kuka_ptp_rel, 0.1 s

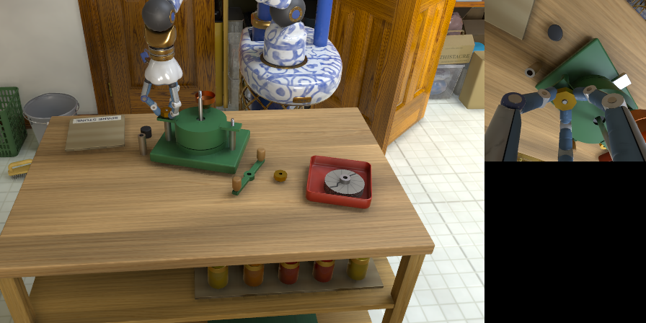R joints 69 47 46 76 -34 71 -115, 463 -373 120, 0 0 -100, -6 100 0, 25, tips 0 -21 145, 17 11 146, -17 11 146. Torso joints 522. Base. Camera 1572 -288 761, -80 8 -59, 9 100 2

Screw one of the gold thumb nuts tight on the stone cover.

PTP_REL {A1 -1.42, A2 -1.02, A3 -2.91, A4 0.07, A5 2.38, A6 -0.80, A7 11.30}
GRIP(9.9)
SET_thumb({thumb_x 0.0, thumb_y 1.5, thumb_z -1.0})
SET_index({index_x -1.6, index_y -1.0, index_z -2.0})
SET_middle({middle_x 1.5, middle_y -0.5, middle_z -2.0})
